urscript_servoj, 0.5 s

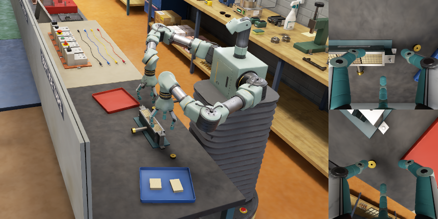R joints 106 46 -112 117 -111 91 -66, 439 -219 75, 0 0 -100, 29 -96 0, 77, tips 0 -47 146, 40 23 147, -40 23 147. L joints 84 29 -72 105 -141 133 148, 478 117 119, 0 0 -100, -54 84 0, 92, tips 0 54 147, 47 -27 147, -47 -27 147. Torso joints 305. Base. Camera 1085 1528 1109, -34 -79 -51, -93 35 7
servoj([1.8582, 0.8020, -1.9483, 2.0423, -1.9371, 1.5866, -1.1466]) # right
rq_move(116) # right
set_thumb([0.000, -0.047, 0.146]) # right
set_index([0.040, 0.023, 0.147]) # right
set_middle([-0.040, 0.023, 0.147]) # right
servoj([1.4674, 0.5046, -1.2627, 1.8263, -2.4595, 2.3280, 2.5867]) # left
rq_move(90) # left
set_thumb([0.000, 0.054, 0.147]) # left
set_index([0.047, -0.027, 0.147]) # left
set_middle([-0.047, -0.027, 0.147]) # left
set_torso([0.305])
set_base([0.000, 0.000, 0.0000])

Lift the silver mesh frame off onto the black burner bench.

servoj([1.8781, 0.8168, -1.9121, 1.9587, -1.9272, 1.6603, -0.8790]) # right
set_index([0.040, 0.024, 0.147]) # right
set_middle([-0.040, 0.024, 0.147]) # right
servoj([1.4449, 0.2295, -1.2940, 1.6487, -2.5205, 2.2923, 2.6936]) # left
rq_move(89) # left
set_index([0.047, -0.028, 0.147]) # left
